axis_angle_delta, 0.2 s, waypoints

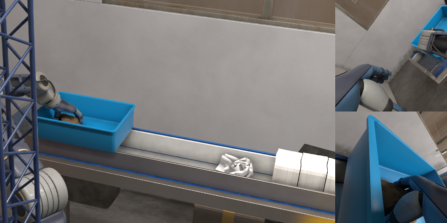R 797 74 85, 9 0 -100, 70 -71 7, 77, tips 13 -10 103, 18 80 105, 3 78 104, -11 80 102. L 578 310 378, 0 0 -100, -100 0 0, 81, tips 13 10 103, 18 -89 104, 3 -89 105, -11 -90 102. Camera -878 -747 960, 89 24 -40, 28 -96 6

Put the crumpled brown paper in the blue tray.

right position: 0.0 0.0 -0.1; rotation: 0.68 0.73 0.10 0.4; gripper: 8.1; thumb: 0.0 -1.6 -0.9; index: 0.0 2.2 -0.8; middle: 0.0 2.2 -0.4; ring: 0.0 1.7 -0.4
left position: 0.0 0.0 0.0; rotation: 0.44 -0.90 0.03 0.1
